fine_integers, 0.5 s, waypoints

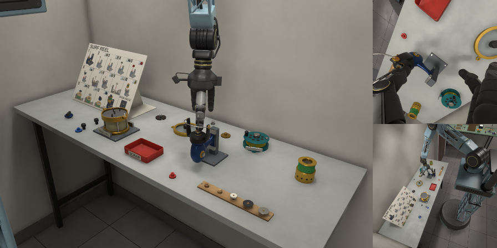R 611 -225 137, -15 -9 -98, 83 53 -18, 119, tips 0 -72 177, 30 123 158, 0 71 178, -30 123 158. Base. Camera -221 -830 619, 70 56 -44, 63 -78 0
61100,-22514,13725,-14549,-26692,2331,11939,0,-7210,17659,3034,12327,15835,0,7059,17838,-3034,12347,15814,0,0,0

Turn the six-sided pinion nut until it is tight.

59323,-24454,13725,-15167,-26307,2342,12209,0,-7506,17556,3034,12493,15676,0,7014,17839,-3034,12477,15685,3,0,2
